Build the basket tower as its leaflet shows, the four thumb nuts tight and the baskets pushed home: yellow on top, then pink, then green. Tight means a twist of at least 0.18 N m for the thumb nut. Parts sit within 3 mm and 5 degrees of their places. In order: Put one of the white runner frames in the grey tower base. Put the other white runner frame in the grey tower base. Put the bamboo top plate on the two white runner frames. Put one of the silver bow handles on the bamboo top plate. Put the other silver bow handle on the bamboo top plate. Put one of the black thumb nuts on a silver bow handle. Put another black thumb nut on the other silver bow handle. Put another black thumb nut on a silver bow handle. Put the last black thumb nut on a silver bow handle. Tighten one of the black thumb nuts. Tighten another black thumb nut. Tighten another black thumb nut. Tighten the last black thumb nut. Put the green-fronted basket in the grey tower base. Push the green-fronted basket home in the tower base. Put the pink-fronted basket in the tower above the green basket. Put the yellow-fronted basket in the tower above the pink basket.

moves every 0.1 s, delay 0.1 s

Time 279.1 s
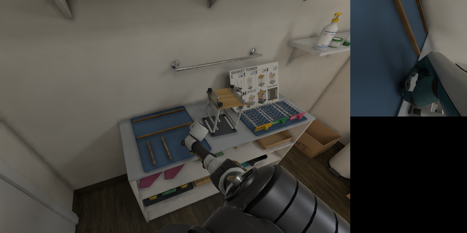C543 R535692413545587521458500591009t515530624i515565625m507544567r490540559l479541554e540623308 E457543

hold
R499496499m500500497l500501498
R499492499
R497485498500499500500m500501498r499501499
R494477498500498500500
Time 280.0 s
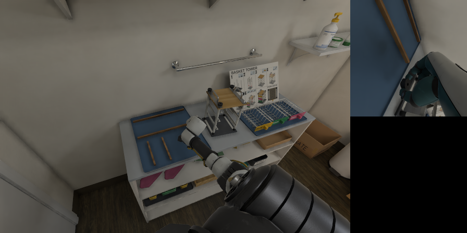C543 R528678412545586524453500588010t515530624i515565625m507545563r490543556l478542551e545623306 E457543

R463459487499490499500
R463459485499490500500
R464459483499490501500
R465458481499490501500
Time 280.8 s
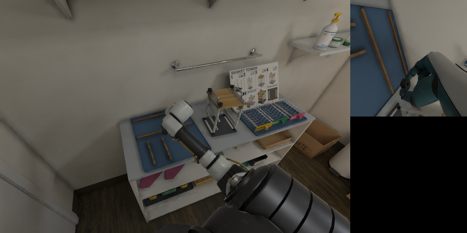C543 R500645399536587535429501571010t515530624i515565625m507545563r490543556l478542551e545624304 E457543

R474457474500488500500
R476458473500488501500
R478459473500488501500
R482463475500489501500
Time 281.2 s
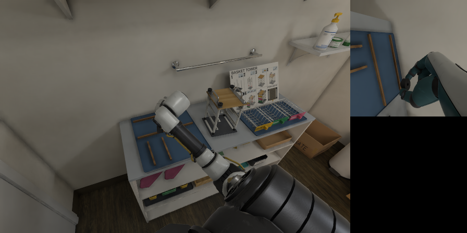C543 R490628389528587541418500557010t515530624i515565625m507545563r490543556l478542551e542624305 E457543

R486470480500491500500
R490479485500494500500
R494487491500496500500
R497494496
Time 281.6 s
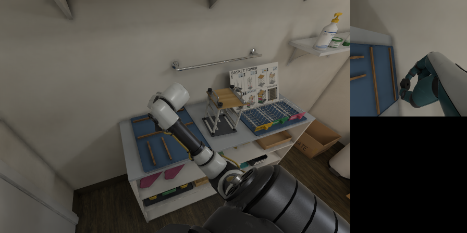C543 R484618382523586544412500547010t515530624i515565625m507545563r490543556l478542551e539624307 E457543

hold
hold
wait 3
R498499499t500509498
hold
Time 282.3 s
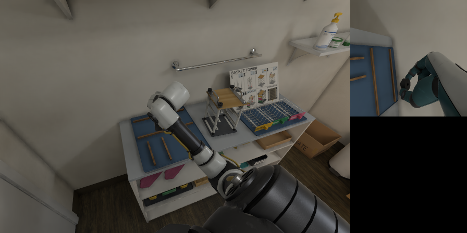C543 R484617381523587545411500546010t515530624i515565625m507545563r490543556l478542551e538623307 E457543

hold
hold
hold
B499499501
B497497502
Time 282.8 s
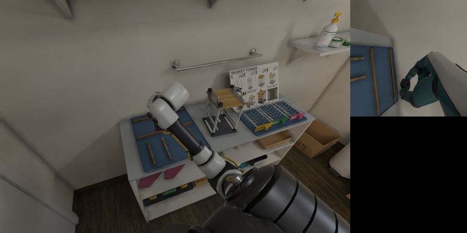C543 R484618381523587544411500546010t515530624i515565625m507545563r490543556l478542551e538624307 E457543

B496495503
B495494504
B493493505
R500498498 B492491507
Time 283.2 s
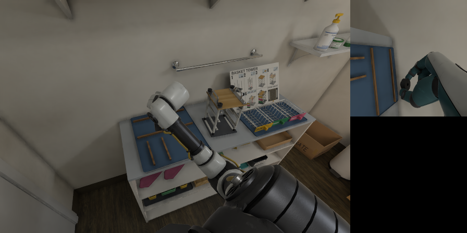C543 R484618382523587544411500546010t515530624i515565625m507545563r490543556l478542551e539624307 E457543

B491489508
B489488508
B488487509
B487485511
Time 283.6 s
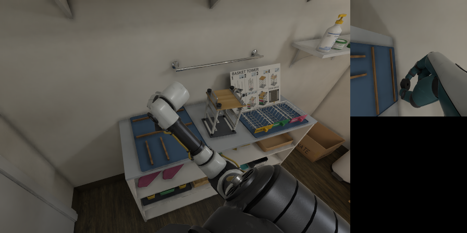C543 R484618381523587544411500546010t515530624i515565625m507545563r490543556l478542551e539624307 E457543

B486483512
B485482512
B483481513
B482480514
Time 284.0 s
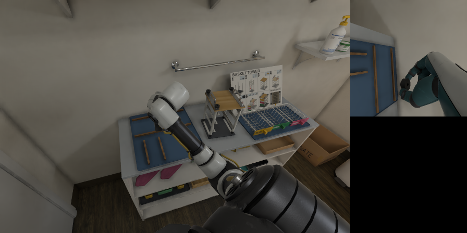C543 R484618381523587544411500546010t515530624i515565625m507545563r490543556l478542551e539624307 E457543

B481478515
B480477516
B480476517
B479475517
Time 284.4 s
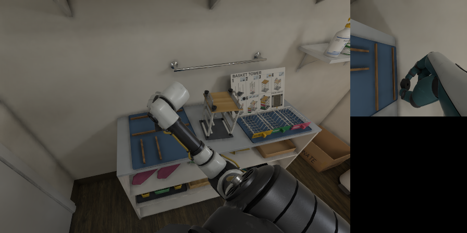C543 R484617381523587544411500546010t515530624i515565625m507545563r490543556l478542551e539624307 E457543

B477474518
B476472519
B475471520
B475471520
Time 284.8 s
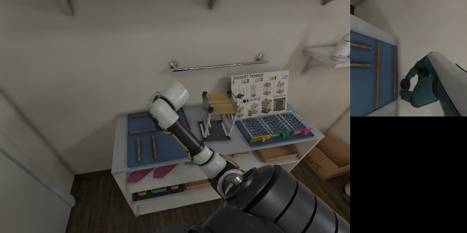C543 R484618381523587544411500546010t515530624i515565625m507545563r490543556l478542551e539624307 E457543

B474469521
B473468522
B472468523
B472468522
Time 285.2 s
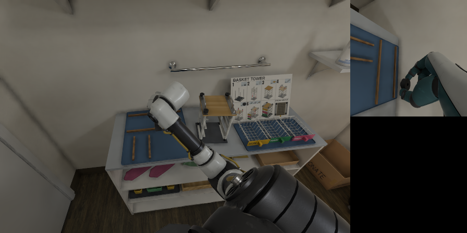C543 R484617381523587545411500546010t515530624i515565625m507545563r490543556l478542551e539624307 E457543

B472466523
B471466524
B470465524
B470465524
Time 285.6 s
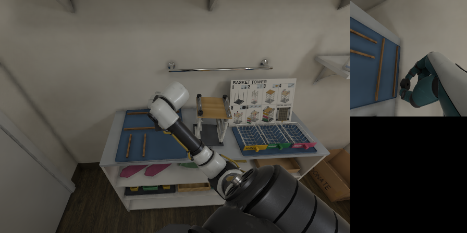C543 R484617381523587545411500546010t515530624i515565625m507545563r490543556l478542551e539624307 E457543

B469463525
B469463525
B469463525
B469464526
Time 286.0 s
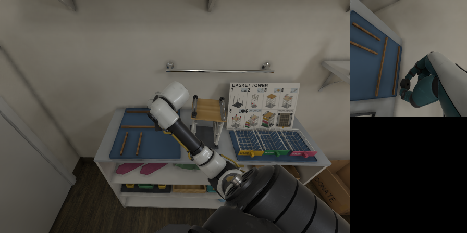C543 R484617381523587545411500546010t515530624i515565625m507545563r490543556l478542551e539624307 E457543

B468463526
B468462526
B468462526
B468462526
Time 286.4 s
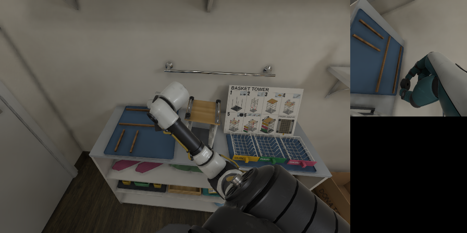C543 R484617381523587545411500546010t515530624i515565625m507545563r490543556l478542551e538624307 E457543

B469463525
B468463526
B469463526
B469463525
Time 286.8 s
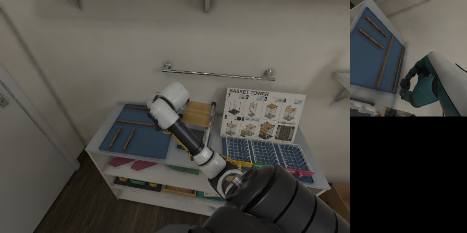C543 R484618381523587544411500546010t515530624i515565625m507545563r490543556l478542551e538624307 E457543

Rt499508498i501489497 B468463525
B469464525
B470464525
B471465524
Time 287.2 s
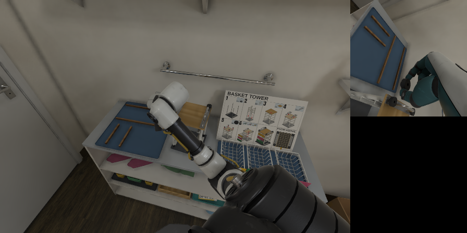C543 R484617381523587545411500546010t515530624i515565625m507545563r490543556l478542551e538624307 E457543

B470465524
B471467523
B472467523
B472467523
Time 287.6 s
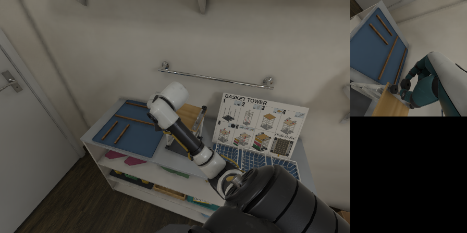C543 R484617381523587544411500546010t514530624i515565625m507545563r490543556l478542551e538624307 E457543

B473468522
B473469521
B474470521
Rt501509498i502490497 B476471520
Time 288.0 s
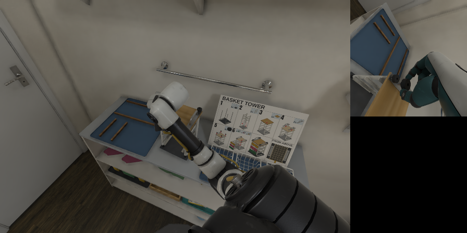C543 R484617381523587545411500546010t514530624i515565625m507545563r490543556l478542551e538624307 E457543

B476472519
B476473519
B478474518
B479476516
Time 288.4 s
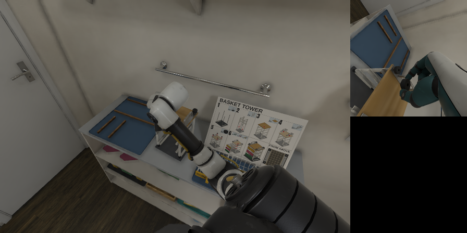C543 R484617381523587545411500546010t515529624i516565625m507545563r490543556l478542551e538624307 E457543

B480477516
B481478516
B482479515
B483480513
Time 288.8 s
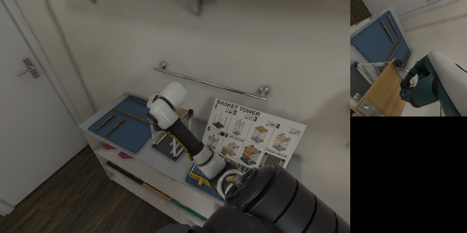C543 R484617381523587545411500546010t515529624i516565625m507545563r490543556l478542551e538624307 E457543

B484482512
B485483512
B487485511
B488486510
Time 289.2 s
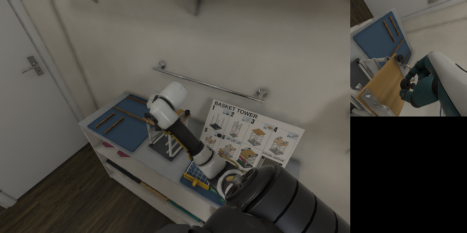C543 R484617381523587545411500546010t515529624i516564625m507545563r490543556l478542551e538624307 E457543

B489487509
B490489508
B492491506
B493492505
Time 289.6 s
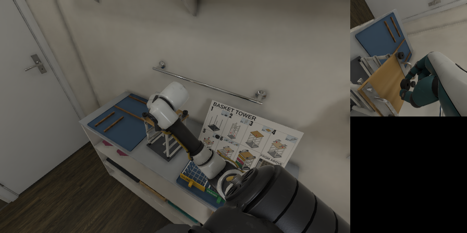C543 R484617381523587545411500546010t515529624i516564625m507545563r490543556l478542551e538624307 E457543

B494493505
Rt502510497 B495495504
B497496503
hold
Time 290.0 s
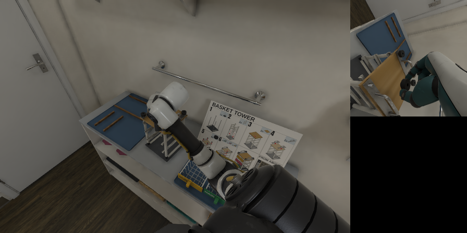C543 R484617381523587545411500546010t515529624i516564625m507545563r490543556l478542551e538624307 E457543

hold
hold
hold
hold
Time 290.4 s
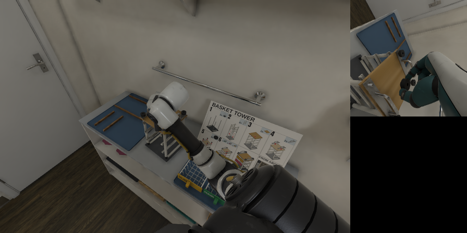C543 R484617381523587545411500546010t516530624i516565625m507545563r490543556l478542551e538624307 E457543

hold
R500501496
R500504491500499500500
R501509486
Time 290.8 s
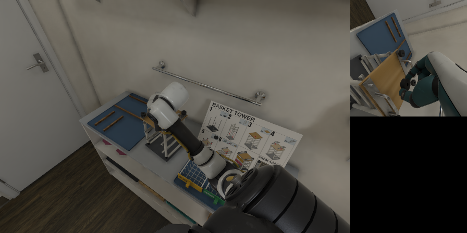C543 R484618381523587544411500546010t516530624i516565625m507545563r490543556l478542551e538624307 E457543

R503514482500498500500
R503518483t499509497
R503520486
R502517491
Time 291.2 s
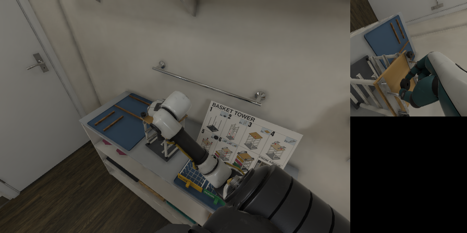C543 R485623375522587545410500544010t516530624i516565625m507545563r490543556l478542551e543626301 E457543

R500511495
R499505498
hold
hold
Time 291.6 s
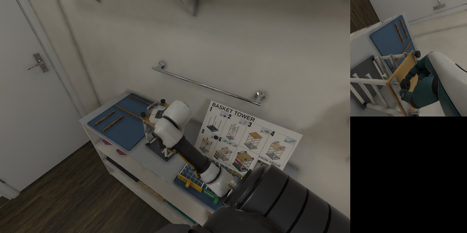C543 R486629373522587545410499544010t515530624i516565625m507545563r490543556l478542551e545628296 E457543

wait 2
R499500499501499501500
R499501499
R499501499501500502500
R499502499501500502500t501510498
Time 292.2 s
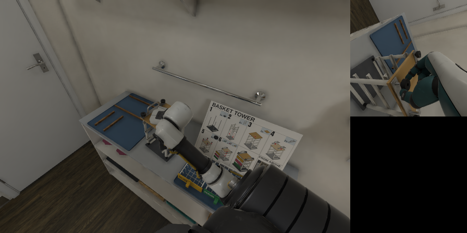C543 R486630373521586546410498544010t515530624i516565625m507545563r490543556l478542551e546628296 E457543

R499503499
R499504499501500500500
R499505499
R499505499
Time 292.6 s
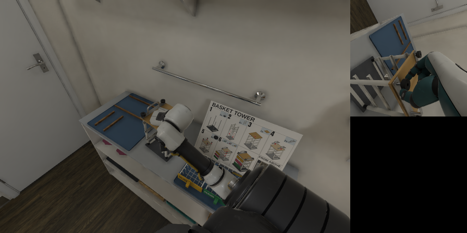C543 R486631373519586547410496544010t515530624i516565625m507545563r490543556l478542551e547628294 E457543

R499504499
R499502499
R499501499
hold
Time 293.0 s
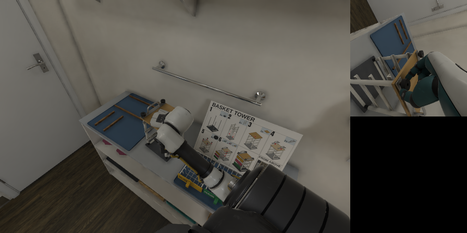C543 R486633373519586547410496544010t515530624i516565625m507545563r490543556l478542551e548629293 E457543

hold
R499499499
Rt501507498i501493498
Rt500502499i500498499
Rt500499500i500501500
Rt500497500i500503500
Rt500495500i500504500
hold
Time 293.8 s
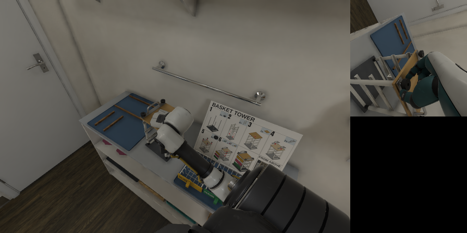C543 R486634373519586547410496544013t515528624i515567625m507545563r490543556l478542551e548629293 E457543

Rt500496500m500499504r500499502l500499501
Rm500498507r500498506l501498505
R499498499i500501500m500498507r500498504l501499504
R498495497m500500506r500497504l501498504
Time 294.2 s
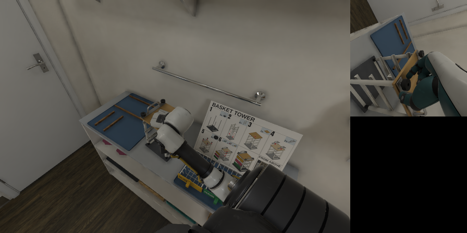C543 R486634373519586547410496544018t514524624i515570625m507544566r490542558l478541552e548629293 E457543

R497491495m500501505r500498504l501499505
R496486492
R496482490
R496484491r500500502l500500501
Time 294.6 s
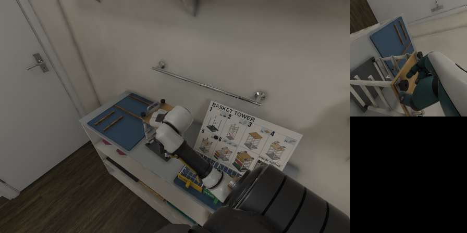C543 R485631371519586547410496544019t514523624i515571625m507544573r490539564l479539558e546629293 E457543

R496487494t501499500
Rr500501501
R499496498r500501501
hold
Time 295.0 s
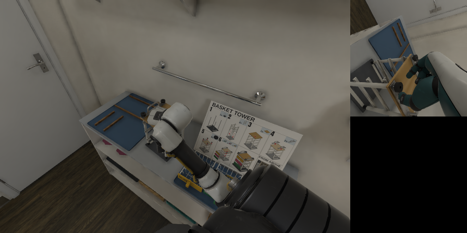C543 R484626369519586547410496544020t515523624i515571625m507544574r490539565l479539559e542630293 E457543

hold
hold
R498499499t500499501i500502501m499500501
Rt499492502i501511502m499501511
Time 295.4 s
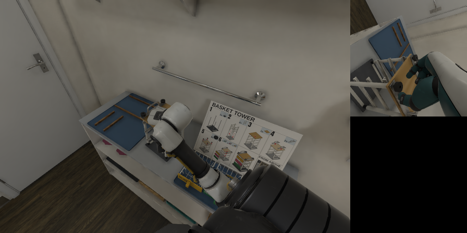C543 R484626369519586547410496544020t515522624i515571625m507544574r490540566l479539559e543630293 E457543

Rt500480502i502521502m498513534
Rt500471499i505527499m498543548
Rt500474497i504522497m499557538
Ri506514497m502543518
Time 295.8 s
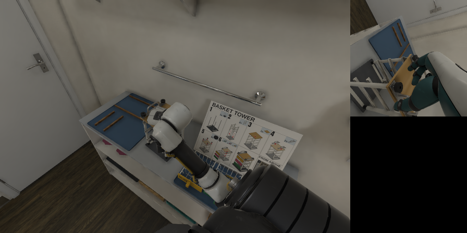C543 R484626369519586547410496544068t515499626i518596626m504568618r490540566l479539559e542630293 E457543

Rt500493498m502526502
hold
hold
hold
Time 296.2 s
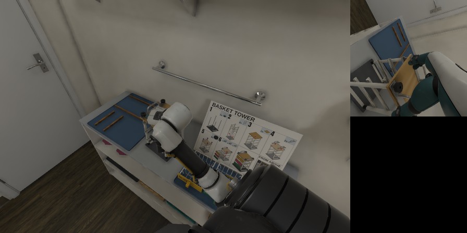C543 R484626369519586547410496544096t515488623i523606624m506605625r490540566l479539559e542630293 E457543

Rm500501500
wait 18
R499498500499499500500t500517501i500484501m500488500
R498498500498497500500
R497498502497494499500t500515501i500487501m500488500
